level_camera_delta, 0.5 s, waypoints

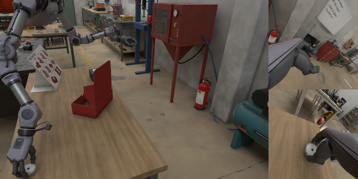R -432 646 541, 0 100 -1, -14 -1 -99, 42, tips 14 17 124, 23 74 125, 5 75 125, -11 40 61, -27 38 56. L -12 369 1567, 39 26 -88, -91 -1 -41, 44, tips 15 -17 124, 23 -76 125, 5 -76 125, -11 -40 66, -27 -38 60. Base. Camera 1447, 1 45 89, 100 -1 0

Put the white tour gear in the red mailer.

R500464500500500500485t503532491i499483496m500483495r500501496l500501497 L500500500500501501499t500500500i500500500m500500500r500500500l500500499 B500500500
